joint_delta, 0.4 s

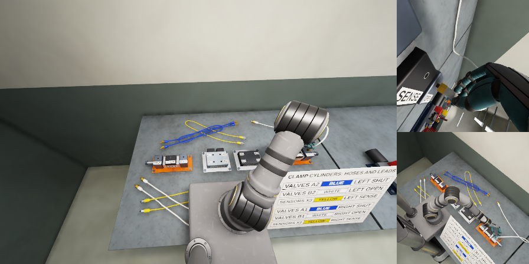R joints 31 34 -14 118 48 -45 -91, 317 -442 958, -46 -79 -40, 87 -50 0, 4, tips 12 30 105, 20 48 104, 5 45 106. Torso joints 580. Base. Camera 12 155 1543, 59 -3 -81, -6 -100 0

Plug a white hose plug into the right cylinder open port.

R506527504493487489523496t501510497i499499500m500494498 B500500500
